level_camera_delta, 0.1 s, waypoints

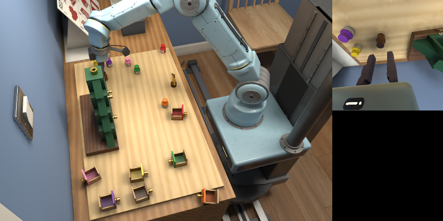R -247 788 808, -13 99 -4, 33 0 -94, 28. Camera 1678, 0 79 61, 100 0 0

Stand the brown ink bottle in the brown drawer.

R502519502500501501500
